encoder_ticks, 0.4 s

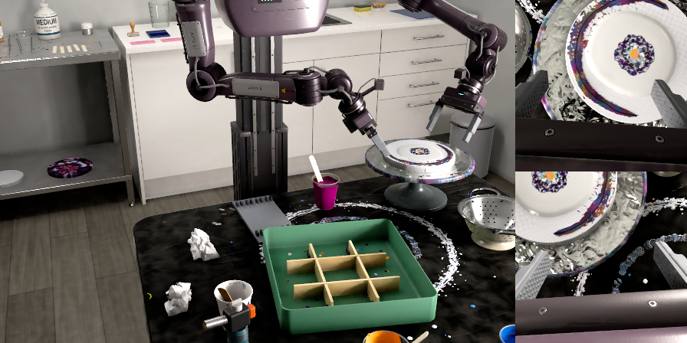R joints -1 -3 -53 94 -25 -61 0, 285 227 214, 11 56 -82, 98 -20 0, 110. L joints -48 55 34 91 -73 12 -4, 264 448 213, 22 -53 -82, -92 -39 0, 110. Torso joints 930. Base. Camera 1649 -482 819, -88 24 -41, 27 96 -2
2032,2018,1441,3118,1762,1358,2044,110,1500,2671,2438,3080,1215,2185,2001,110,930,0,0,2048

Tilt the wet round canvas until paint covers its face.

2032,2018,1441,3118,1762,1358,2044,110,1500,2671,2437,3080,1215,2185,2001,110,930,14,-15,2157
